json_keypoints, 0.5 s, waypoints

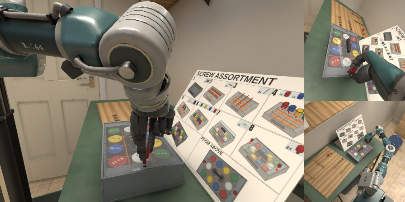R 391 -628 986, -2 1 -100, 59 81 -1, 12, tips 15 32 124, 24 59 125, 6 59 125, -10 43 56, -22 42 51. Base. Camera 284 -881 1162, 42 88 -25, 91 -42 3
{"arm": {"points": [393.0, -628.5, 1105.6, 381.2, -640.9, 985.7, 400.3, -614.7, 985.5], "thumb": [15.1, 31.9, 124.4], "index": [23.6, 59.5, 124.8], "middle": [6.0, 59.2, 125.1], "ring": [-10.2, 42.7, 55.6], "little": [-21.8, 41.8, 50.8]}, "base": [0.0, 0.0, 0.000]}

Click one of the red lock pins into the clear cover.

{"arm": {"points": [394.8, -630.0, 1095.3, 386.5, -636.1, 975.4, 398.3, -619.9, 975.4], "thumb": [15.1, 41.6, 121.8], "index": [22.7, 56.2, 123.6], "middle": [5.6, 54.4, 123.5], "ring": [-10.4, 42.9, 55.3], "little": [-21.2, 41.4, 51.2]}}
